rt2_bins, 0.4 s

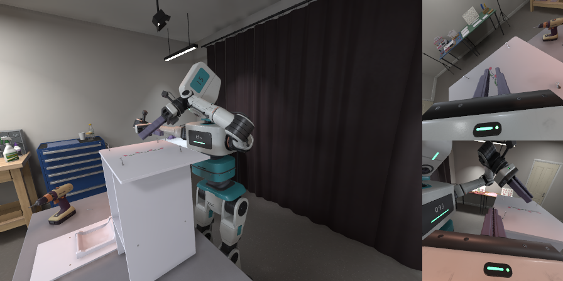R 351 -72 546, -1 99 -11, 100 1 0, 2. L 508 70 574, 81 -18 -56, -43 -83 -35, 18. Base. Camera 807 771 703, -68 -70 -22, -71 71 -3

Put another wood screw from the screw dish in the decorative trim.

0 125 128 114 128 128 128 255 128 128 128 128 128 128 218 128 128 128
